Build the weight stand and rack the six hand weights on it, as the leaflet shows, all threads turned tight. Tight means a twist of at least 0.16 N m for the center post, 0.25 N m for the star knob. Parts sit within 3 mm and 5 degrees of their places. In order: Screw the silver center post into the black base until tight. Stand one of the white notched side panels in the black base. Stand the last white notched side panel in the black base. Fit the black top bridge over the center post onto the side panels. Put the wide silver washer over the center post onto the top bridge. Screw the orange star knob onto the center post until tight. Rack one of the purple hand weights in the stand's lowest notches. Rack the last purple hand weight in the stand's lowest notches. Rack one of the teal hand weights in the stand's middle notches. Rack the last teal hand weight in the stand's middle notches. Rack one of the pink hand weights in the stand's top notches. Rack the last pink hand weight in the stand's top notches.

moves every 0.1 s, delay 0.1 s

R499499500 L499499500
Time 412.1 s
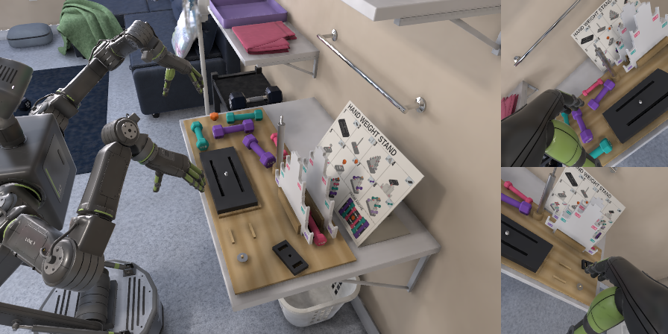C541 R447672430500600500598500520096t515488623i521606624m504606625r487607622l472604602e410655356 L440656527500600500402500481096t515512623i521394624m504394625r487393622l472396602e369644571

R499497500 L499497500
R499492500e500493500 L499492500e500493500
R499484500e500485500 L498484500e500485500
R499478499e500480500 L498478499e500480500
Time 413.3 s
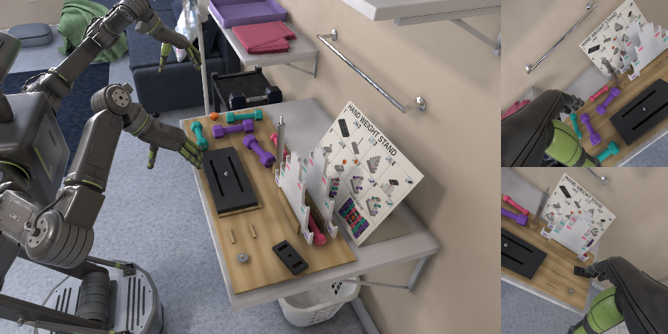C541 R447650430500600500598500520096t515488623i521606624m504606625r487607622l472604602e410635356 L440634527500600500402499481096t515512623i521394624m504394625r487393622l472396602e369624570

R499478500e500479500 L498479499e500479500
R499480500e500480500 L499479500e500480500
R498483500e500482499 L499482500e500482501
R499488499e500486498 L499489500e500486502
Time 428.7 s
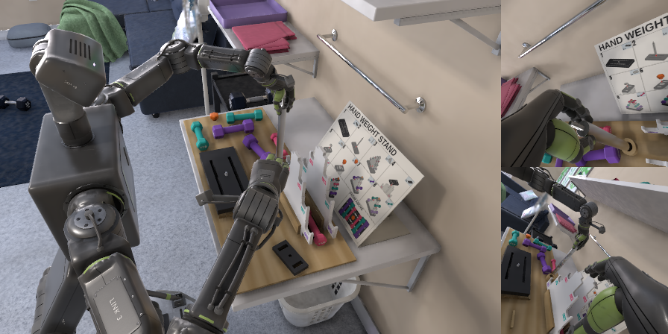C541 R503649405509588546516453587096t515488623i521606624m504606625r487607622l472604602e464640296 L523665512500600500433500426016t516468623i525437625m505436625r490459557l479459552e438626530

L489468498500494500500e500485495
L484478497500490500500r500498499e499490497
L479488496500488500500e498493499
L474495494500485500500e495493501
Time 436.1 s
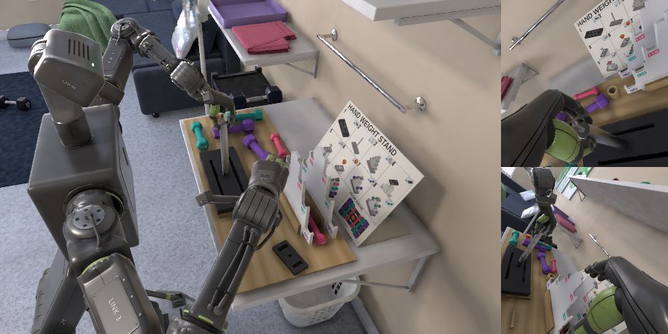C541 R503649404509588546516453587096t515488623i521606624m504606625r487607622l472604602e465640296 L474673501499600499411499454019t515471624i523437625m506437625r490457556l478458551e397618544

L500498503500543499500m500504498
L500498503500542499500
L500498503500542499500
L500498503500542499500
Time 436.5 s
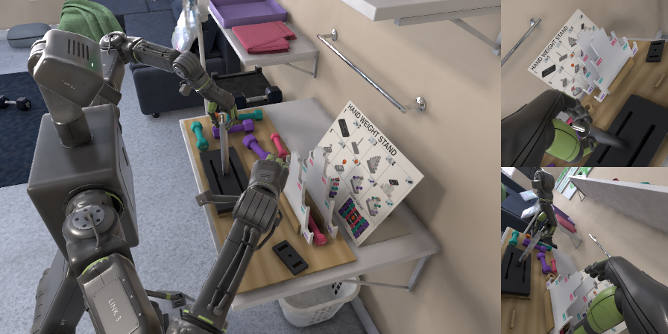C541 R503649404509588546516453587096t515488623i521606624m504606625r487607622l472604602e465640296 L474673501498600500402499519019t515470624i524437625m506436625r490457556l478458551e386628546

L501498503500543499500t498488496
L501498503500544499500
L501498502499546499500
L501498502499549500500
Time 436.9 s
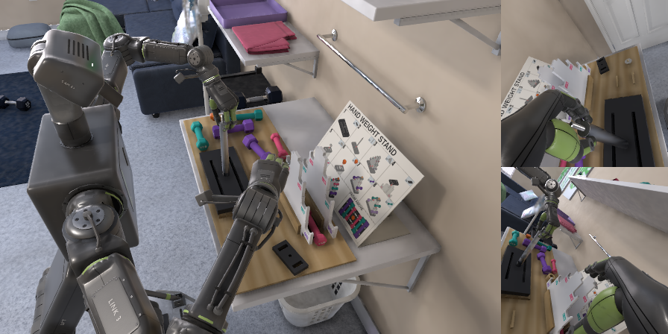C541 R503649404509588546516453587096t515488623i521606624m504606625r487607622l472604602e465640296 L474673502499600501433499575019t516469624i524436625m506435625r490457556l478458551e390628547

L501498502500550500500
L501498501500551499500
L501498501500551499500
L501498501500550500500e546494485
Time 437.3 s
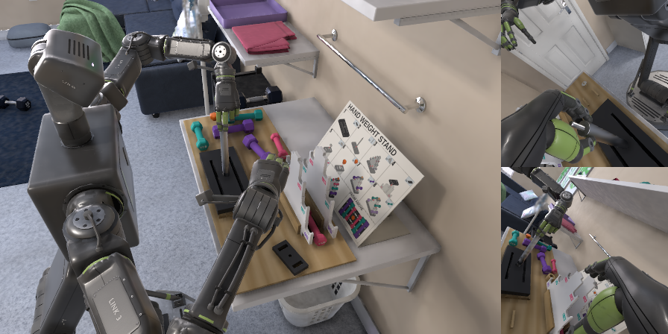C541 R503649405509588546516453587096t515488623i521606624m504606625r487607622l472604602e465640296 L474673502500600500502500600019t515469624i524435625m506435625r490457556l478458551e407627544

L501498501500550500500e543490482
L501499500500551500500t499492498i498508498
L500499500501551500500t500497499i499503499m500503499e534493481
L500499500501548500500t500501500i500499500m500499500e526488482
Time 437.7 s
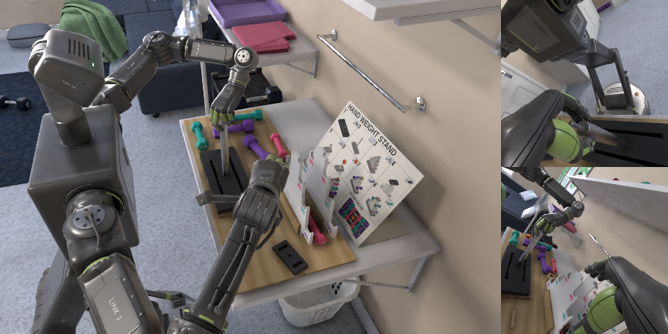C541 R503649405509588546516453587096t515488623i521606624m504606625r487607622l472604602e465640296 L475673502500600500570500571019t514468623i524435625m506434625r490457556l478458551e425624538

L500498501500515500500t501503500i500497500m500497500e509489492
L499498501500473500500t500505500i500496500m500495500
L498499502500452500500t500508501i500494500m500494500r500502504l500501503
L497500502500447500500i500495500m500496500r500501503
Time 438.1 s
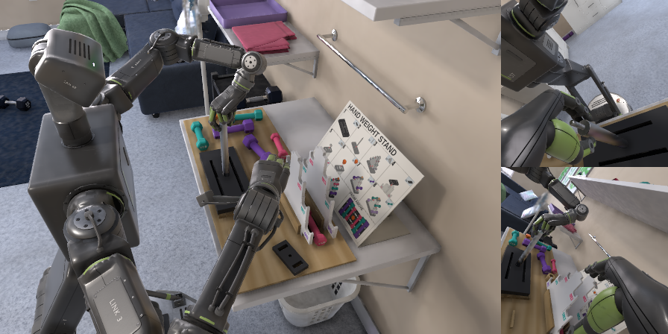C541 R504649404509588546516453587096t515488623i521606624m504606625r487607622l472604602e464639296 L475672502500600501587500549024t515470624i524432625m506431626r490457556l478458551e428621535

L498499501500447500500i500497500m500499500r500502507l501502506e459506518
L498498500500447499500t501502500i500501500r500500504l501501503
L498498499499447499500i500501500r500500504e452506514
L498499499499446500500r500500502l500500502
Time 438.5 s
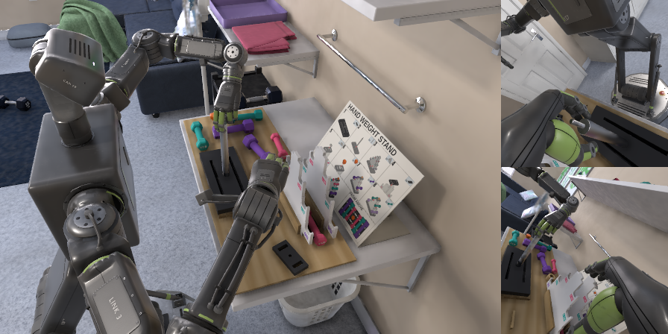C541 R503649405509588546516453587096t515488623i521606624m504606625r487607622l472604602e464640296 L475672502500600501516499599035t515478624i524427625m506427626r490459562l478461556e411624543

L498499500500448500500t500501500r500500502
L499499500500450500500r500500502e462506504
L499499499499454499500r500500502l501500502
L499499498500457499500r500501501
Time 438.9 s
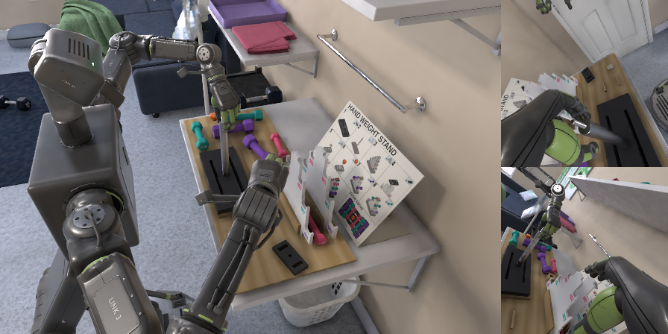C541 R503649405509588546516453587096t515488623i521606624m504606625r487607622l472604602e465640296 L474673503499600500440499580036t515478624i524428625m506428626r490459564l478461558e392627546

L499499499500458500500r500501501
L499498499500459500500
L499499499500458500500
L499499499500457500500
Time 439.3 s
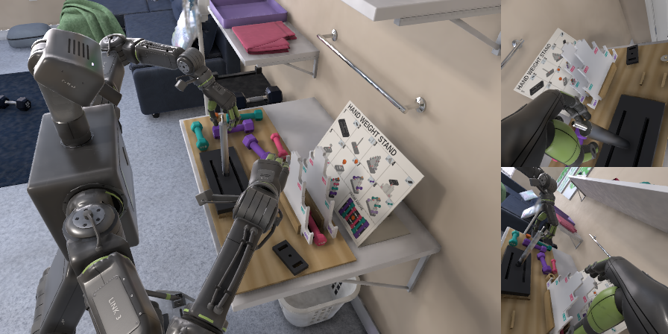C541 R503649405509588546516453587096t515488623i521606624m504606625r487607622l472604602e465640296 L474673502499600500404499528036t515479624i524428625m506428626r490460566l479461559e385629547

L500499499500455500500e524489499
L500499499500453499500
L500499499499450499500
L500498499499447500500t500493500i500507500m500508500
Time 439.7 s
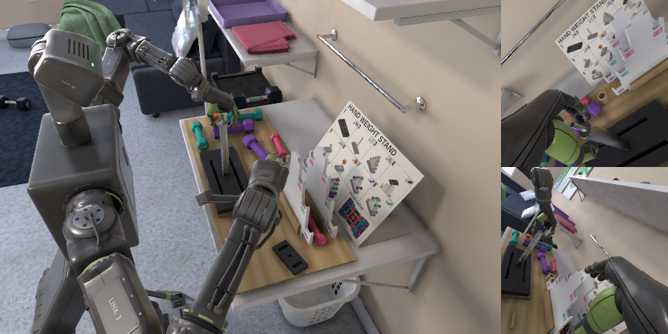C541 R503649405509588546516453587096t515488623i521606624m504606625r487607622l472604602e465640296 L474673502500600500408500462036t515479624i524428625m506428626r490460566l479461559e395624546

L500499499500446501500t500498500i500501500m500502500
L500500499500446501500t500493499i500503499m500503499r500500499l500500499e554474474
L500500499500446501500t500499500i500505500m500506500r499500500l500500501e545466467
L499499500501451501500t500501500i500504500m500505500r499500500e534470469
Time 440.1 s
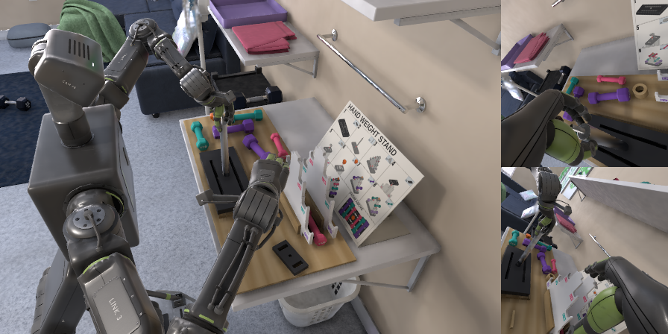C541 R503649405509588546516453587096t515488623i521606624m504606625r487607622l472604602e465640296 L475673502501600499463499407029t515475624i524431625m506431625r490460566l479461559e417613537

L498498500501471500500i500504500m500505500r500500501l500500501
L498498500500490500500i500505500m500500499
Lt500496500i500501500m500503499r501500500l500500499
Lt501490498i499503499m500506498r500500497l501500498
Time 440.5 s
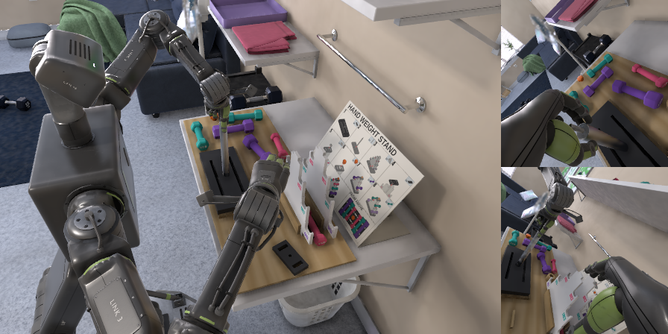C541 R503649404509588546516453587096t515488623i521606624m504606625r487607622l472604602e465640296 L475672501501600500509500400025t515476624i524436625m506435626r490460566l478461560e426605529

Lt501485496i499504498m500508497l501500497
Lr500500497
L500500500t501487497i499505499m499508497r500500497l501500497
Lr500500497
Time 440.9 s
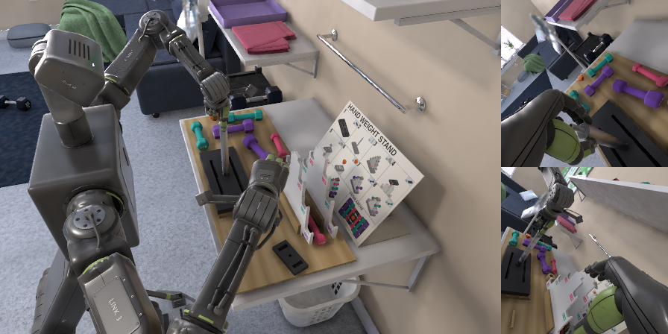C541 R503649404509588546516453587096t515488623i521606624m504606625r487607622l472604602e465640296 L475672501501600500509500400019t515472624i523438624m507437625r490460564l479461557e427605529

Lr500500497l500500498
Lr500500497l500500498
Lt500492498i500502499m500506498l500500498
L499500500m500507498r500499497l500499498
L498500500500505500500t501490498i500503499l500499498
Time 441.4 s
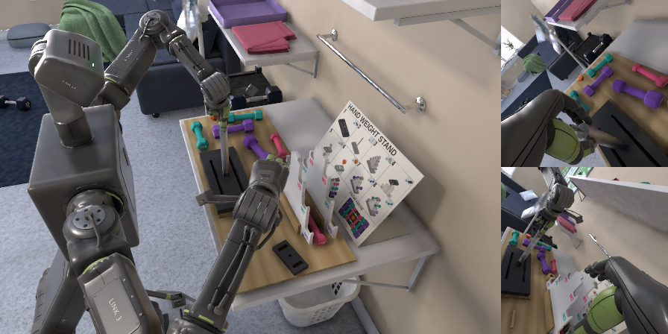C541 R503649404509588546516453587096t515488623i521606624m504606625r487607622l472604602e465640296 L475672501501600500509500400019t515472624i523439625m506437625r490460559l479461554e427605529

L497500499500512500500t501488497i500504499m500508497
L497500499499526500500m500509497r499499499l500499499
L497500500499541500500t499488497i499505499l500499499e469507519
L497500500500549500500r500499499
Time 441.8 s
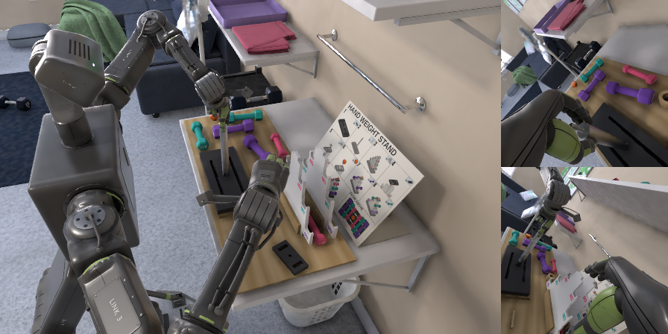C541 R503649404509588546516453587096t515488623i521606624m504606625r487607622l472604602e465640296 L475672501500600500488500401019t516471624i524438625m506437625r490459557l478459552e423606532

L497500500500552500500r500499499
L497500500500552500500e448529524
L497501501500551500500
L498501501500549500500
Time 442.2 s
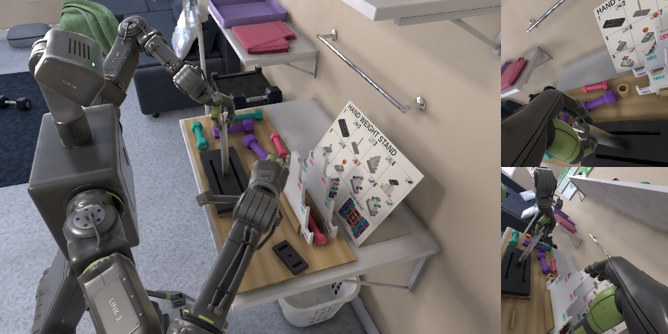C541 R503649404509588546516453587096t515488623i521606624m504606625r487607622l472604602e464640296 L474672501500600499423499436019t517471624i524438625m506437625r490458556l478459551e403615542

L498500501500546499500
L498500502500544499500t497489497i499505498r500499499
L498501502499543500500e481514502
L498501502499542500500
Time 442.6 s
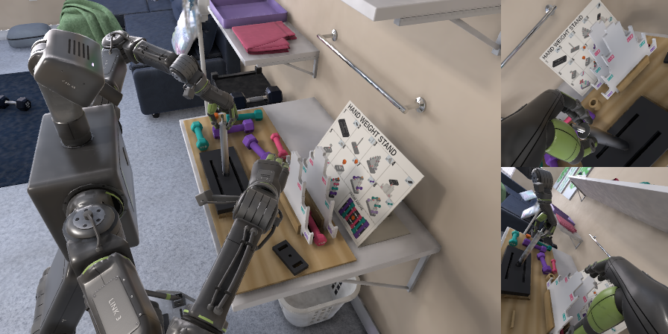C541 R503649404509588546516453587096t515488623i521606624m504606625r487607622l472604602e465640296 L474673501500600500400500502019t517471624i524438625m506437625r490458556l478459551e387627546

L499500502500542500500
L499500502500543500500
L499500502500545500500e520504501
L500501502500548500500
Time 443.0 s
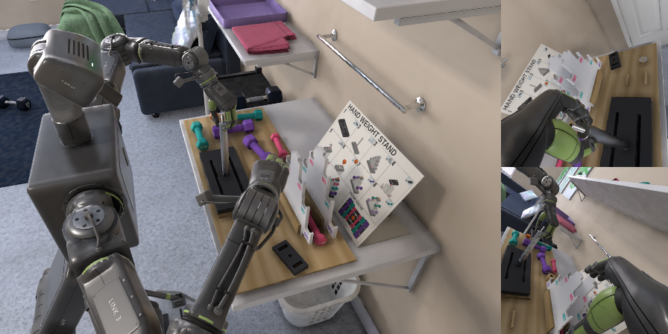C541 R503649404509588546516453587096t515488623i521606624m504606625r487607622l472604602e465640296 L474673501499600500416499555019t516471624i524438625m506437625r490457556l478459551e388629547

L500501502499551500500
L500500502499552500500t496489497
L501500502500553500500e546494491
L501501501500553500500
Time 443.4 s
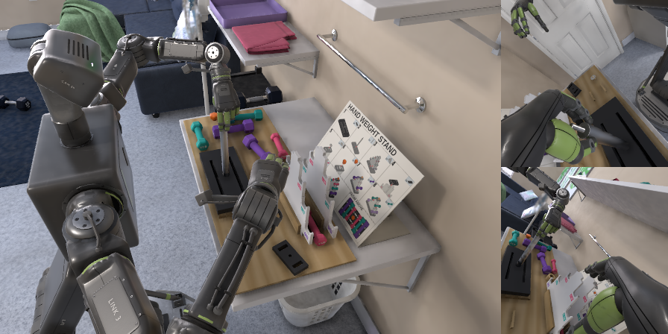C541 R503649404509588546516453587096t515488623i521606624m504606625r487607622l472604602e465640296 L474673501500600500475500597019t516471624i524438625m506437625r490457556l478459551e403629546

L501500501500552501500e546493484
L500500501501552501500e544490481
L500500500501553500500t498493498i499504499m500506498
L501500500500552500500t500498500i500501500m500502500e534494481
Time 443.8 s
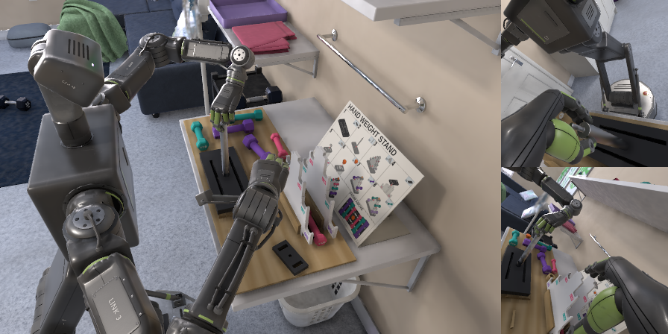C541 R503649405509588546516453587096t515488623i521606624m504606625r487607622l472604602e465640296 L474673501500600500560500580019t515471624i524437625m506437625r490457556l478459551e422625539

L501500500500539500500t500502500i500498500m500499500e522487484
L500500500501499500500t500504500i500497500m500497500
L499500501501463500500t500507500i500494500m500491500r500501501l500500501e482498510
L498500502500449500500i500493500m500490499r500502504l500500503
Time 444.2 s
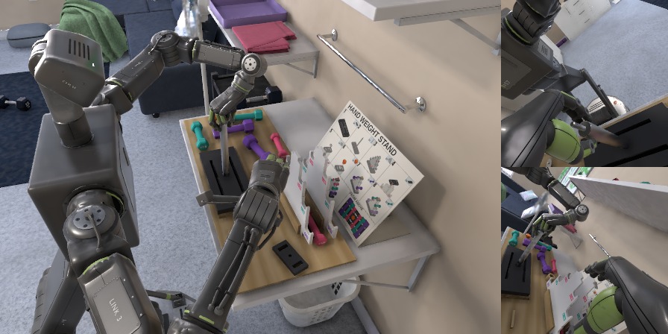C541 R503649404509588546516453587096t515488623i521606624m504606625r487607622l472604602e465640296 L475673501500600500591500541022t515472624i524435625m506436626r490457556l478459551e430622535

L497499502499446500500i500493500m500494499r500501504l500501503
L497498501499446500500i500497500r500501507l501502505
L498498500500447499500m500501500r500501505l500501503
L499499500500447499500i500501500r500500504l500500503e453505512
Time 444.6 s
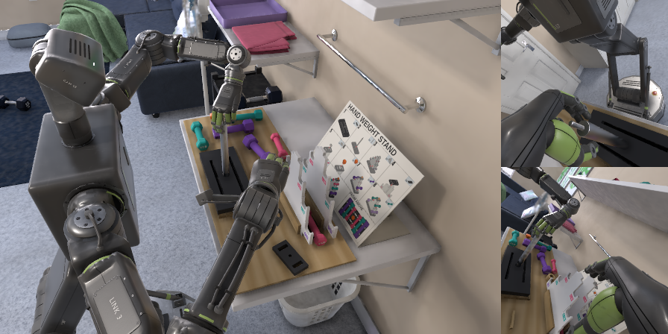C541 R503649405509588546516453587096t515488623i521606624m504606625r487607622l472604602e464640296 L474673502499600500527500596037t515478624i524427625m506427625r490459560l478460555e414625542

L498499500500447500500r500500502l500500502
L498498499500449500500r500500502
L499499499499451499500
L499499499499454499500l501500501
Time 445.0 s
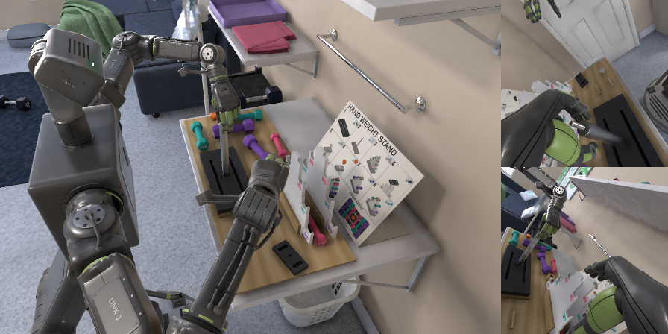C541 R503649405509588546516453587096t515488623i521606624m504606625r487607622l472604602e464640296 L474673502499600501450499587036t515479624i524427625m506428625r490459565l478460558e394628546

L498499499499457500500
L499499499500459500500e490498499
L500499499500459500500l500501501
L499498499500459500500
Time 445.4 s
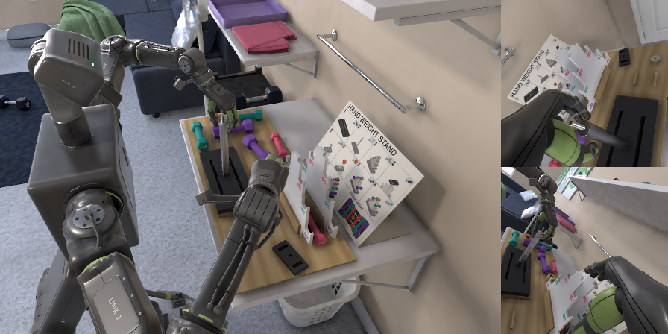C541 R503649405509588546516453587096t515488623i521606624m504606625r487607622l472604602e465640296 L474673502500600500407500537036t515479624i524427625m506428625r490459566l479460559e385630547

L499498499500457500500
L500498499500456500500e528486498
L500499499500453500500
L500500499500449500500
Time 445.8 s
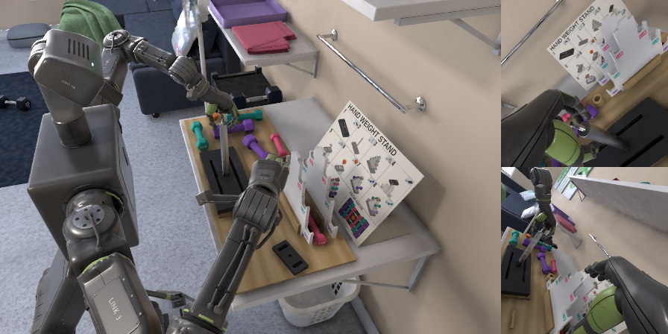C541 R503649405509588546516453587096t515488623i521606624m504606625r487607622l472604602e465640296 L474673502500600499404500474036t515479624i524427625m506428625r490459566l479461560e392625546

L500499499500447500500t500490500i500510500m500510500e555470482
L500499499500446500500t500489500i500512500m500511500
L499499499500446501500t500495500i500506500m500505500e551476473
L499500499500446501500t500496499i499500499m500500499l500500499e542468467
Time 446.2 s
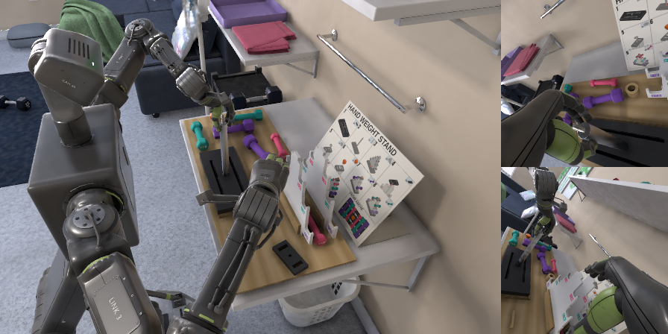C541 R503649405509588546516453587096t515488623i521606624m504606625r487607622l472604602e465639296 L474673501501600499451500413022t515472624i524435625m506435625r490459566l479461560e414614539

L499500500500456501500t502492497i499501499m500502498r500500497l501499498e529471470
L498498500500477500500t502487496i499504498m500506497l501499497
Lt502491498m500506498r500500497
L498499501500500500500t501492498i499505499m500507498r500500497l500500498
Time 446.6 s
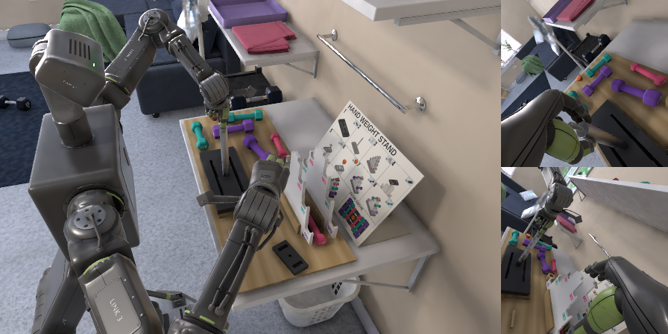C541 R504650404509588546516453587096t515488623i521606624m504606625r487607622l472604602e465640296 L474673501501600500509500400020t515470623i524435625m506434625r490459564l479460558e426604529

Lr500500497l500500498
L499498500500510500500t501491497l500500498
L498499501500531500500t501490498r500500497l501499498
L498499501500548500500e464510523
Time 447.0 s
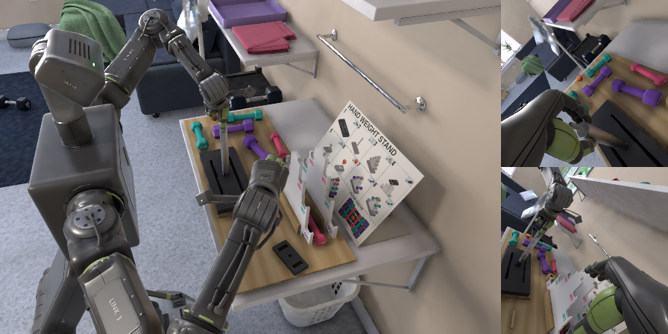C541 R503649404509588546516453587096t515488623i521606624m504606625r487607622l472604602e464640296 L474673501501600500507500400020t515470624i523436625m506435625r490459561l479460555e426604529

L497499501500553500500r500499497l500499498
L497499502500553500500t500488497i500505499m499506498l500500498
L498499502500552500500l500500498e446531524
L499499501500551500500t498488497r499499499l500499499
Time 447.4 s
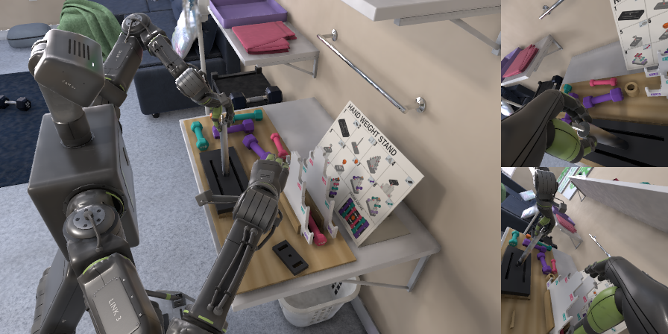C541 R503649404509588546516453587096t515488623i521606624m504606625r487607622l472604602e464640296 L474673501500600499441500419019t517470624i523436625m506435625r490459558l479459553e407612540

L499499501500548500500i499506498
L498499502500545500500
L499499502499543500500t498489496r500499499l500500499
L499499502499542500500e484512502
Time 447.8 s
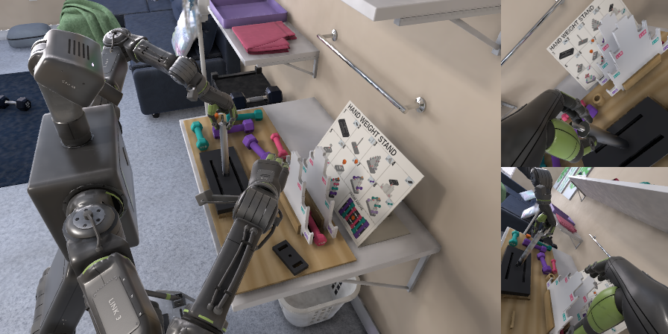C541 R503649405509588546516453587096t515488623i521606624m504606625r487607622l472604602e465640296 L474673501499600500401499490019t517469624i524436625m505436625r490458557l478458551e389626546

L499499502499541499500
L500499502499541500500
L500499502500541500500e514504501
L500499501500543500500t497490497
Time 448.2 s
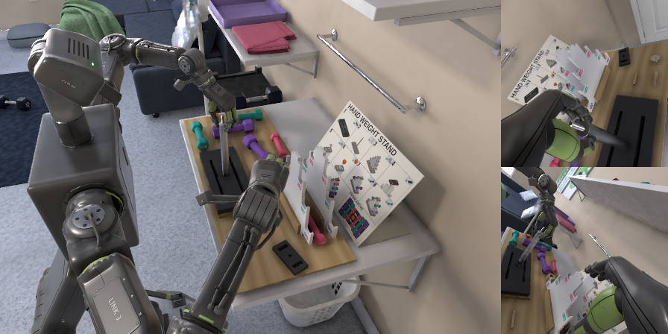C541 R503649404509588546516453587096t515488623i521606624m504606625r487607622l472604602e465639296 L474673502499600500414500551019t516469624i524435625m505436625r490457556l478458551e386629547

L500499501499546501500
L500499501499550501500
L500499501500552501500e544489493
L500499501500553501500
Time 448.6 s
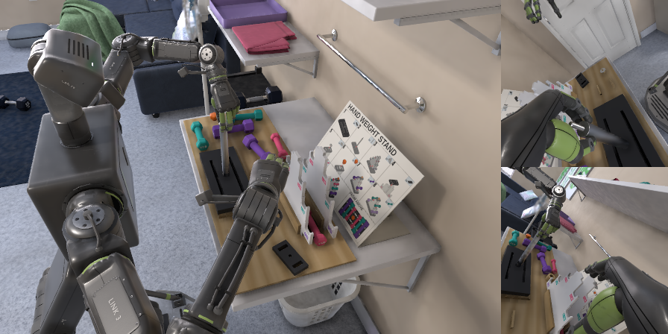C541 R503649404509588546516453587096t515488623i521606624m504606625r487607622l472604602e465640296 L474673502500600500467500594019t516469624i524435625m505435625r490457556l478458551e398628546

L500499500500554501500
L500499500500554501500e547495484
L500499500500554501500
L500499499500554501500t499495499i499503499m500504499e540495480
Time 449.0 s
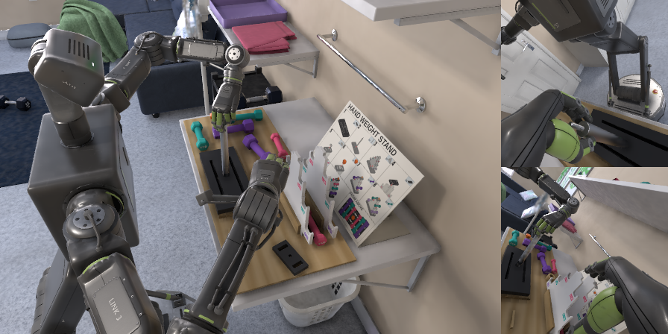C541 R503649405509588546516453587096t515488623i521606624m504606625r487607622l472604602e465640296 L474673502501600501546499589019t515469623i524436625m505435625r490457556l478458551e418625541

L499499499501554501500t501500500i500499500m500501500e535490479
L499499499501530501500t501502500i500498500m500498500e519488486
L499499500500486501500t500504500i500496500m500496500
L498499501500456500500t499507500i500494500m500493500r500501502l500501501e478502513
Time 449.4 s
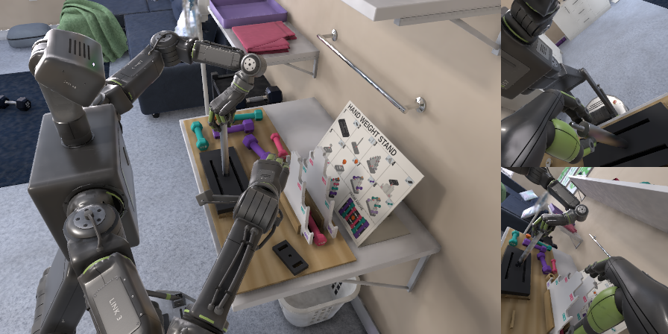C541 R503649404509588546516453587096t515488623i521606624m504606625r487607622l472604602e465640296 L474673502501600500591499541021t515470624i524435625m505435625r490457556l478458551e430622534

L497499502500447500500t499507500i500493500m501495500r500503503l501502505
L497499501499447500500i500496500r500502506l500501504
L498498500499447500500i500499500r500501504l501502504
L499498499500446500500r500500503l501501504e455506514
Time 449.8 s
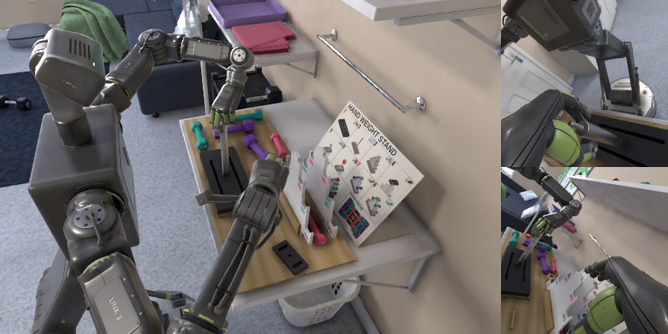C541 R503649405509588546516453587096t515488623i521606624m504606625r487607622l472604602e464640296 L474673502500600501541499591035t514478624i524427625m506428625r490460559l478460554e417624541

L499499499500446500500r500500502l501501504
L498499499499448500500r500500502l500499503
L498499500499450499500r500500502l500500502e461507504
L498499500500452499500r500500502l500500501
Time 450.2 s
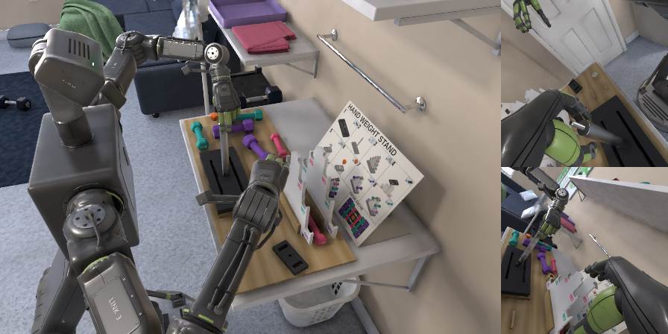C541 R503649405509588546516453587096t515488623i521606624m504606625r487607622l472604602e464640296 L474673502499600500462499592035t514478624i524428625m506428625r490460563l479461558e397627546

L499498499500456500500r500500502
L499498498499458500500r500500502
L499499498499458500500
L499499499500458500500
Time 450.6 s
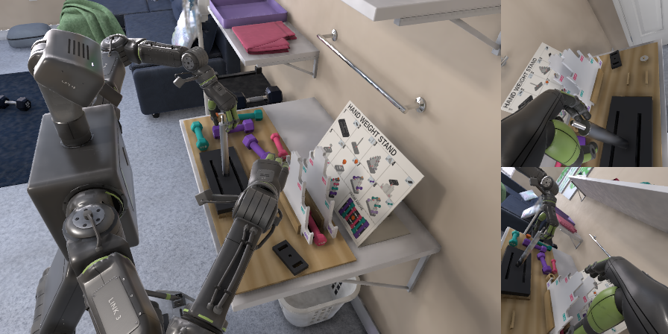C541 R503649405509588546516453587096t515488623i521606624m504606625r487607622l472604602e465640296 L474673502499600500412500547035t514478624i524428625m506428625r490460565l478461559e386630547

L499499500500458500500
L500499499500456500500
L500499499500454500500e533484497
L500499499500451500500
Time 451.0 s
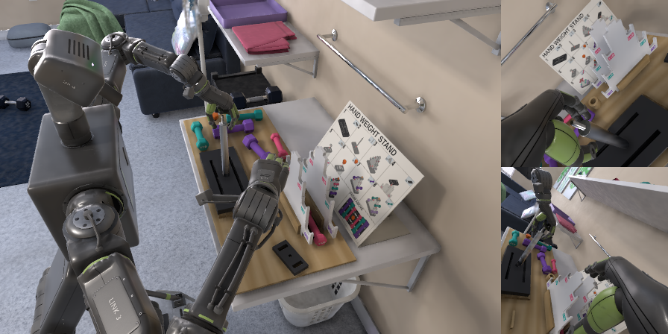C541 R503649405509588546516453587096t515488623i521606624m504606625r487607622l472604602e465640296 L474673502499600499401499484035t514478624i524428625m506428625r490460566l478461559e389627546

L500499499500448500500t501498500i500503500m500503500
L500499499500446500500t501489500i500511500m500512500e557471480
L500499499500446500500i500511500m500511500
L499500499500446501500i499504500m500505500e549472470
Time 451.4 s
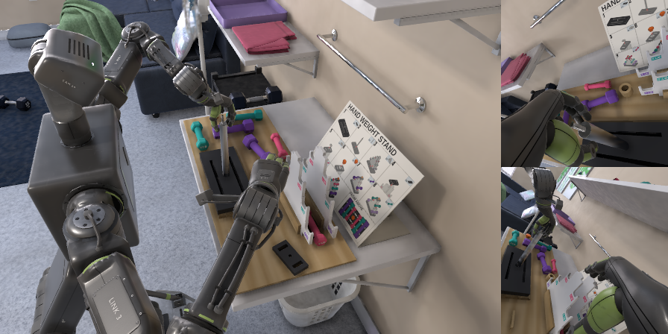C541 R503649405509588546516453587096t515488623i521606624m504606625r487607622l472604602e465640296 L474673502501600499440500420029t515475624i524431625m506432625r490460566l478461559e410617541

L499500499500447501500t501501500e539467466
L499499500500464501500t502495498i499502499m500504498r500500499l500500499
L499499500500485501500t502490497i499506498m500507497r500500497l501500497
Lt502487496i499507498m500509496
